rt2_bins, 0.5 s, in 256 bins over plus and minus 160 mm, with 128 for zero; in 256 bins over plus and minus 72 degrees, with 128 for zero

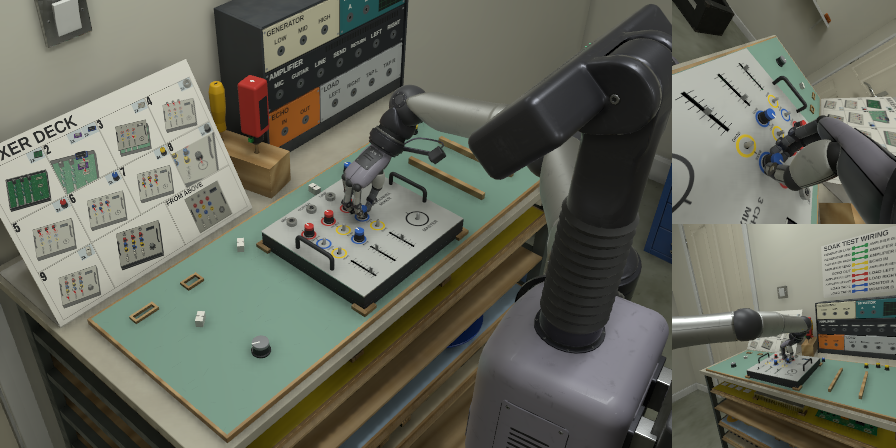R 515 -383 67, 6 2 -100, 33 94 4, 8, tips 13 26 104, 20 47 105, 5 46 105, -8 36 47. Base. Camera -57 597 970, 42 -65 -64, -84 -54 0

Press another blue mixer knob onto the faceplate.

0 127 128 132 128 128 128 255 130 129 128 128 128 128 128 128 128 128 128 128 128 128 128
